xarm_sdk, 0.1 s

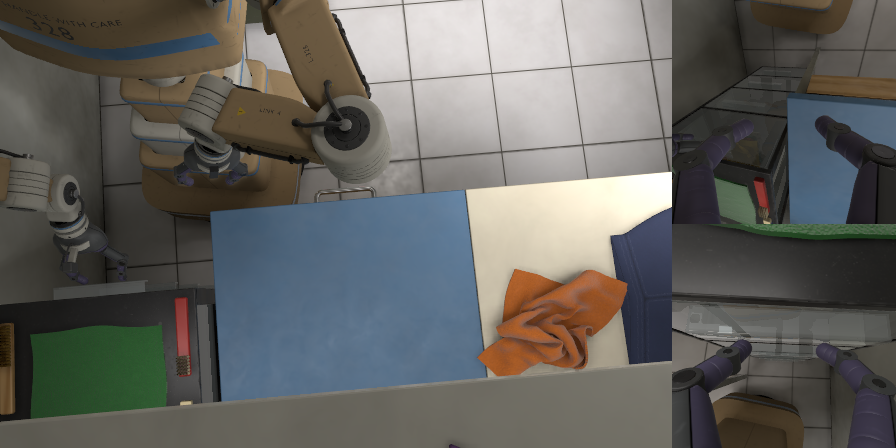R 476 -64 854, 57 10 -81, 17 -99 0, 60, tips 0 -38 146, 0 38 147. L 281 156 956, 18 -23 -95, -16 95 -26, 57, tips 0 37 146, 0 -37 146. Base. Camera 474 405 1972, -12 -1 -99, -7 100 0
right.set_servo_cartesian([475.5, -64.0, 853.6, 179.7, -35.6, 9.9])
right.set_gripper_position(404)
right.move_thumb(0.0, -38.5, 146.2)
right.move_index(0.0, 38.0, 146.7)
left.set_servo_cartesian([281.3, 156.5, 956.4, -164.5, 7.8, -168.2])
left.set_gripper_position(387)
left.move_thumb(0.0, 37.4, 146.1)
left.move_index(0.0, -36.6, 146.5)
base.move(0.0, 0.0, 0.0)

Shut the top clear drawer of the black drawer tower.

right.set_servo_cartesian([473.0, -64.9, 855.0, 179.7, -35.7, 10.2])
right.set_gripper_position(419)
right.move_thumb(0.0, -39.9, 146.3)
right.move_index(0.0, 40.6, 147.5)
left.set_servo_cartesian([281.4, 156.5, 956.4, -164.5, 7.7, -168.2])
left.set_gripper_position(388)
left.move_thumb(0.0, 37.7, 146.2)
left.move_index(0.0, -36.9, 146.5)
